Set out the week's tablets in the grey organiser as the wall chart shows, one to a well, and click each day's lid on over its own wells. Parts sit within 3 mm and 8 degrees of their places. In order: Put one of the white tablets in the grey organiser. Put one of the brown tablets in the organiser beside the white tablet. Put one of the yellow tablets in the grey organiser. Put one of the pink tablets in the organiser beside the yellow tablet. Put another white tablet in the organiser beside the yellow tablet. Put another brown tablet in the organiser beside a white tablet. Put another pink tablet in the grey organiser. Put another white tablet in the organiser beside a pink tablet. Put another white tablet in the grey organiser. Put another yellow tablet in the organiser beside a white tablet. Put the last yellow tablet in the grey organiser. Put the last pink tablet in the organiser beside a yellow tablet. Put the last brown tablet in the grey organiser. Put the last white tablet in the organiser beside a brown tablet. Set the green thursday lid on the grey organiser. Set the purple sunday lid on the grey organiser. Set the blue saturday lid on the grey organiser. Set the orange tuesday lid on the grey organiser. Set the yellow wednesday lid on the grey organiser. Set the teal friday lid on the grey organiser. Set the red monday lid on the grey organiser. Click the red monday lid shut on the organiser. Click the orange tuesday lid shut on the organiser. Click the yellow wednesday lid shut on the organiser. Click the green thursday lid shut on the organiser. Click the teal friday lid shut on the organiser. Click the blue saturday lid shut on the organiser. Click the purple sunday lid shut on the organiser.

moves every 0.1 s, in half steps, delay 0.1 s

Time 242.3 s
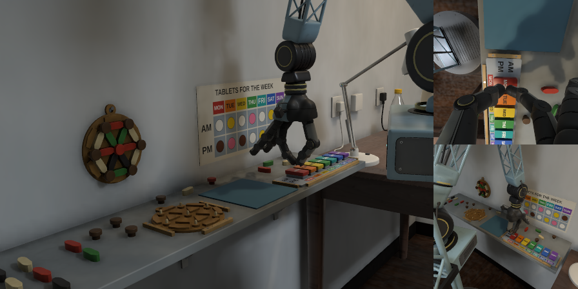C510 R553563545500600500425500566002t500486675i530622659m500511677r470622660e580388508

R501508501
R501518501i500505496r500501499
R501528501
R500534500i500502498
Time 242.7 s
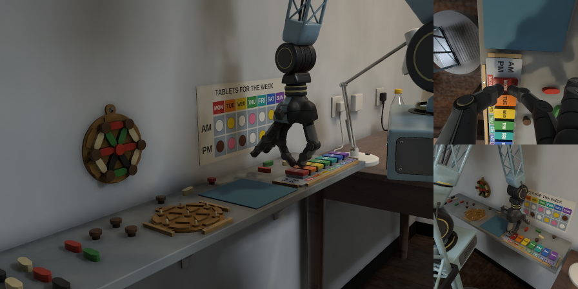C510 R553566545500600500425500566005t500484676i530624658m500513677r470623658e578390511

R500530500m500501501
R500532500t500501500i500499501m500497500r500501499
R500534500t500507498i500495504m500489496r500498501
R500530500t500514495i500493506m500479491r500495504
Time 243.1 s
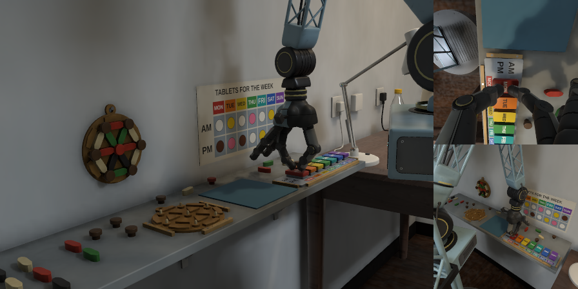C510 R553567545500600500425500566006t500484674i530624657m500513676r470623659e577390512

R499506501t500521491i500493506m500470484r500493505
R499482510i500492506m500474485r500494504
R521476530t500516493i500492506m500477487r500496503
R542480548t500494504i500508493m500507504r500509493
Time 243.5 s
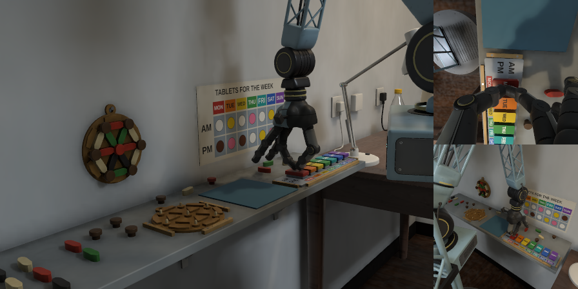C510 R553565546501600500425501566000t500490673i530615665m500506674r470609670e580389511

R537498543t500494503i500511491
R520510523
R506522506
R501532501r500505496
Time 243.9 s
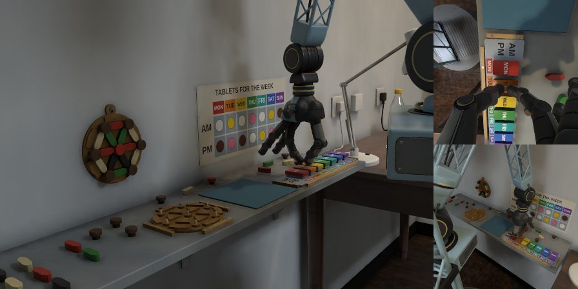C510 R560565554500600500425500566005t500485675i530624658m500513678r470615665e583390516

R500530503m500501500r500505496
R500532500r500505496
R501534501t500501500i500499501m500496499r500506495
R501530501t500507498i500494505m500487495r500501499
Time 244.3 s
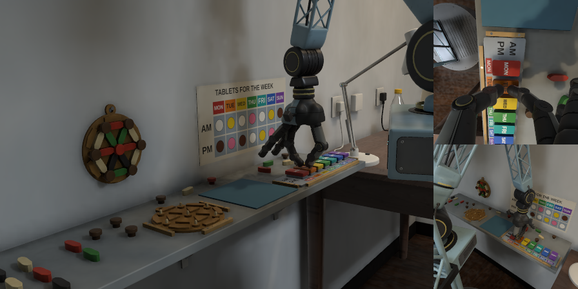C510 R560567554500600500425500566005t500484674i530624657m500513677r470620661e582391517

R500508503t500515495i500493506m500475489r500497502
R501484507t500522491i500492506m500467481r500493505
R521478530t500519491i500492506m500472483r500493505
R541480547t500495503i500507494m500508504r500505496
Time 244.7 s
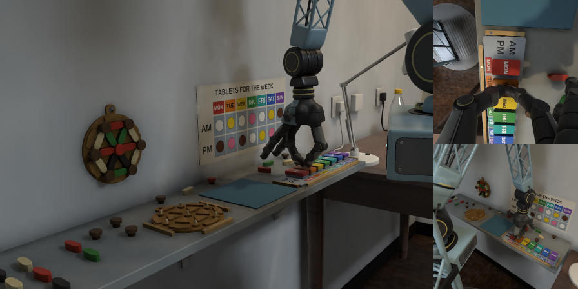C510 R561565555501600500425501566000t500489673i530616664m500506674r470612667e585390515

R537498543t500495503r500510492
R520510523
R507524507
R503532503r500504496
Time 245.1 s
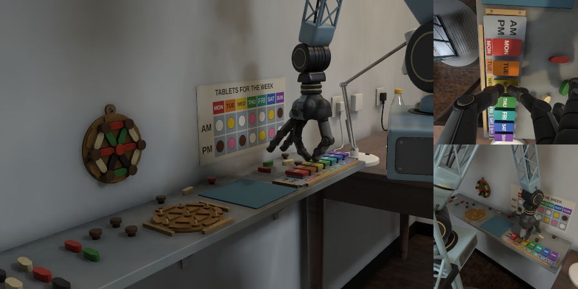C510 R567565562500600500425500566005t500485676i530624658m500513678r470615665e588392520

R500530500m500501500
R500534500r500506495
R499534501r500510491
R499530501t500504499i500497502m500492498r500508493
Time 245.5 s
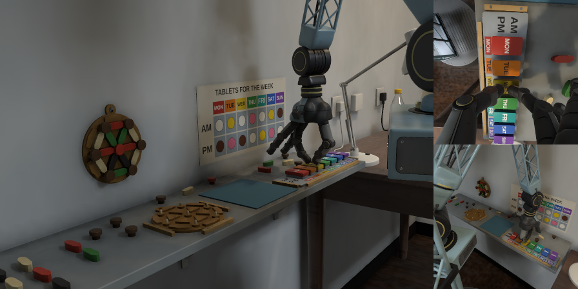C510 R567567562500600500425500566005t500485674i530624657m500513677r470616664e587392521

R499508501t500511497i500493506m500481493r500502498
R503486506t500518492i500492506m500470485r500498502
R521478527t500518492i500492506m500476486r500495504
R541482547t500496502i500506495m500508503r500510492
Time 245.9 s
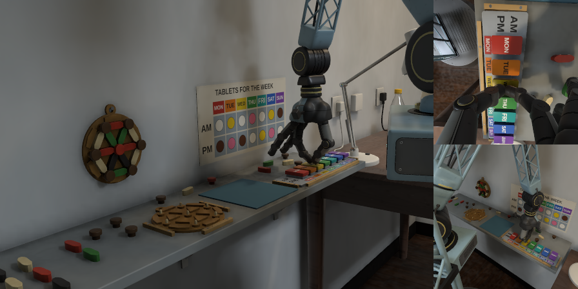C510 R568565563501600500425501566000t500488673i530617663m500506675r470616665e590391519

R538498544i500508494r500510492
R520510526m500507503
R506524506i500503497
R501534501i500501499
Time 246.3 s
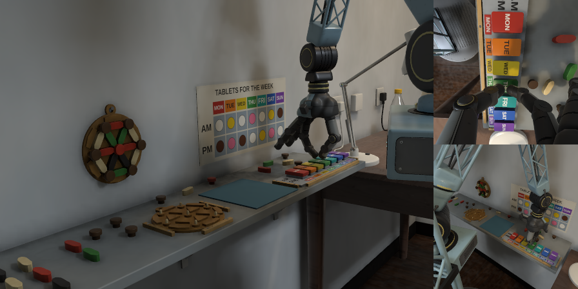C510 R574565570500600500425500566005t500485675i530624658m500513678r470624658e593393524

R500530500500500500500
R499532501
R499534501t500503500i500497503m500493498r500497503
R500530500t500510497i500493506m500483494r500493506
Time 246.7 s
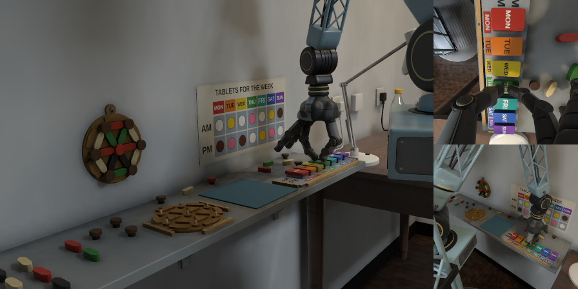C510 R574567570501600500425501566005t500485674i530625657m500513676r470625657e592394525

R500508500t500518493i500493506m500472487r500493506
R496484504t500518492i500492506m500474485r500492506
R497480503t500496503i500506495m500508503r500506495
hold
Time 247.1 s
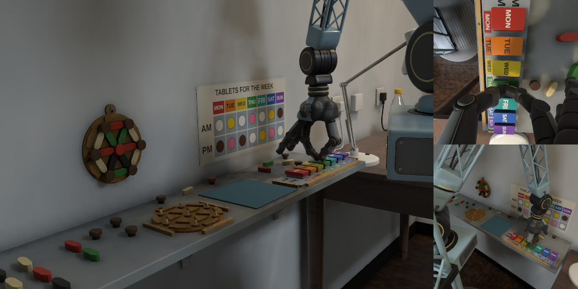C510 R574565571501600499425501566000t500489673i530617664m500506675r470617664e593392523

R500496500i500507494r500507494
hold
R504498504e511500506
R524498527e525504514
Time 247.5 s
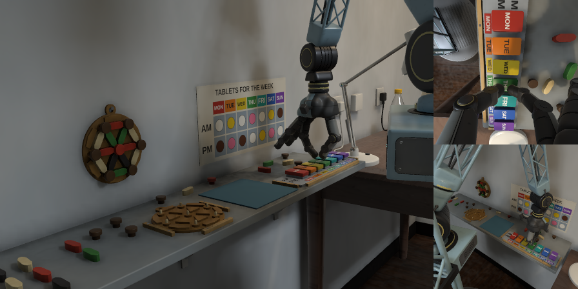C510 R574564571500600500425500566005t500485676i530624657m500514678r470624657e594392523

R541498550
R537502543
R520510523
R507524507
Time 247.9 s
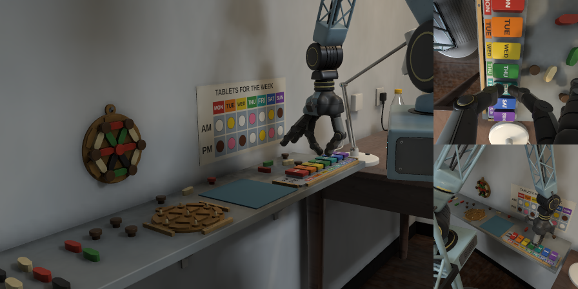C510 R581564578500600500425500566006t500485676i530625657m500514678r470625657e600394527

R501534501
R500530500
R499532501
R499534501t500504499i500497503m500493498r500497503
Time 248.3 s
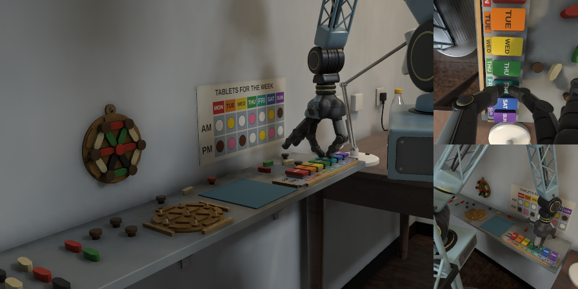C510 R581567579500600500425500566006t500485674i530625657m500514677r470625657e598395529

R499530501t500510497i500493506m500483494r500494505
R499508501t500517493i500493506m500473487r500493506
R500484508t500519492i500492506m500473485r500492506
R520478528t500515494i500492506m500479489r500492506
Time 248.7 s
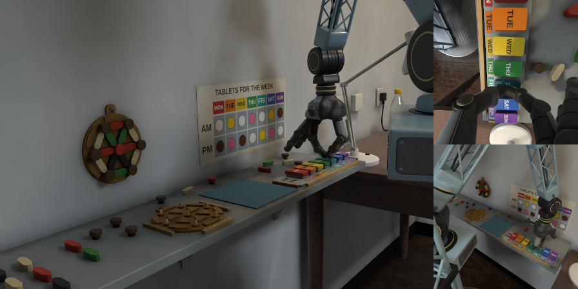C510 R582567579501600499425501566000t500488673i530619662m500506674r470620661e598395529

R541480547t500495503i500507494m500507504r500507494
R535498544i500510492
R520512526
R506524506
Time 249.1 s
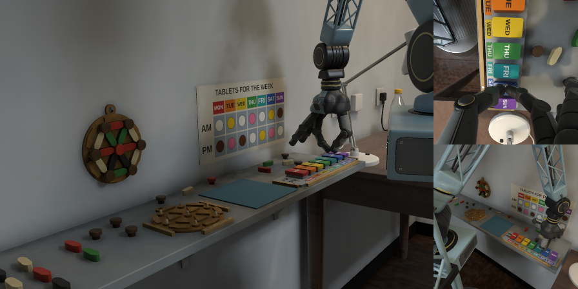C510 R587564587500600500425500566000t500487675i530621660m500510677r470621660e603395530

R501532501
R500530500
R500534500t500499501m500501501
R500536500m500501501
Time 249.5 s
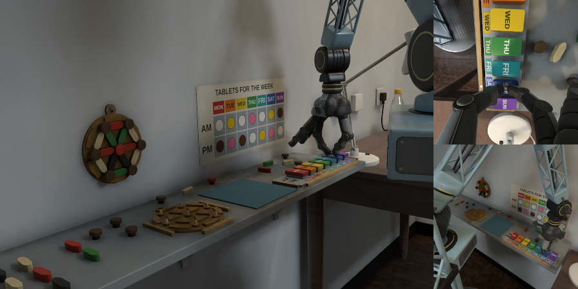C510 R588567587500600500425500566005t500485675i530625657m500513677r470624657e603397533

R500532500t500501500m500497499
R500510500t500505498i500496503m500489496r500495504
R504486504t500511496i500493506m500481492r500493506
R522480528t500516493i500493506m500476487r500492506
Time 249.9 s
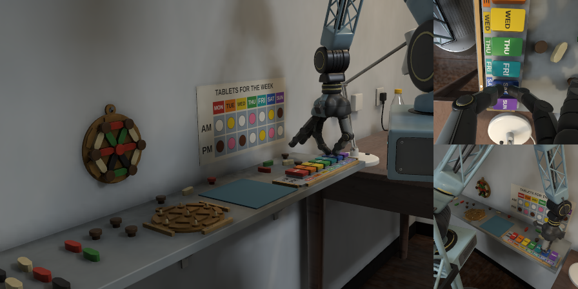C510 R588567587501600499425501566000t500487674i530622659m500507675r470622659e603397532

R541482550t500496502i500504497m500507503r500504496
R538500544
R518510524t500496502m500507503
R506522506r500503498
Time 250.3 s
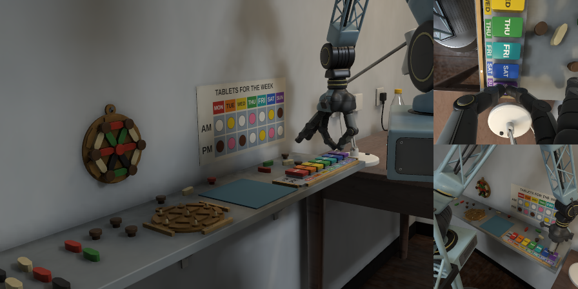C510 R595565596500600499425500566003t500485675i530623658m500511677r470623658e608399534

R501532501t500499501
R500532500
R500534500t500501500i500499500m500497499r500498501
Rt500506498i500496503m500489496r500496504
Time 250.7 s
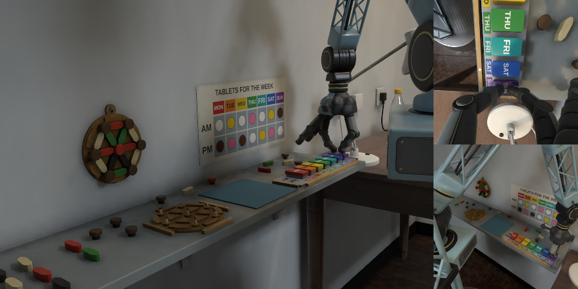C510 R595567596500600500425500566005t500485675i530624657m500513677r470625657e608400536

R500530500t500512496i500493506m500480492r500493506
R499508501t500518493i500492506m500472486r500492506
R496482504t500517493i500492506m500476486r500492506
R497480503t500515494i500492506m500479489r500492506
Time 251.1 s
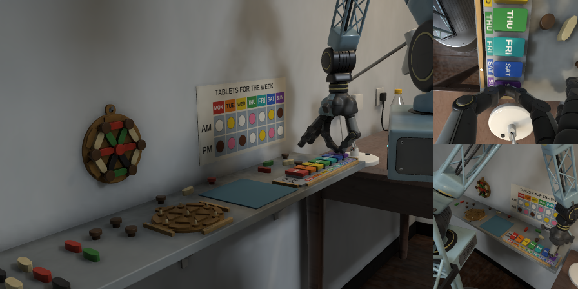C510 R596567596501600499425501566000t500489673i530616664m500506675r470616664e608399535

R499484499t500495503i500509493m500507503r500509493
Ri500511491r500511491
Ri500510492
R500498500t500496501m500505501
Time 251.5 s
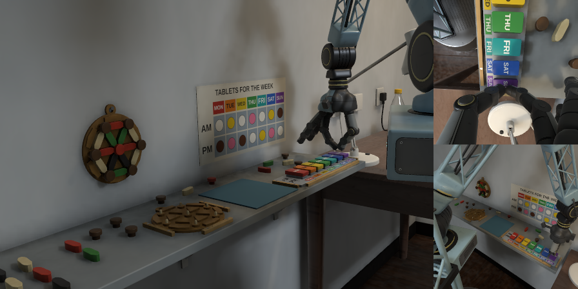C510 R595564596500600500425500566002t500486675i530622659m500511677r470622659e608398534

R500486500t500493501m500507501
R501472499t500491501m500509501
R504454487t500489500m500511500
R509442475t500488500m500511500
